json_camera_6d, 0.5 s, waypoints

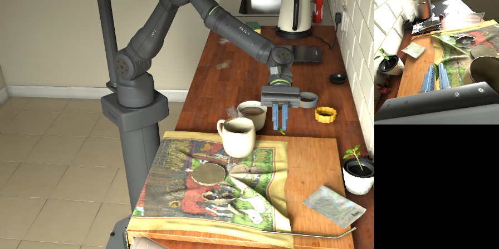R 265 2 1350, -10 88 -47, -99 -6 10, 13. Camera 849, -6 -85 -52
{"arm": {"position": [0.265, 0.002, 1.350], "rotation": [-0.059, -0.474, -0.879, -0.994, -0.056, 0.097], "gripper": 0.013}}

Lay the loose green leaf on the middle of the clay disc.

{"arm": {"position": [0.126, 0.031, 1.310], "rotation": [0.222, -0.509, -0.831, -0.900, 0.221, -0.376], "gripper": 0.011}}
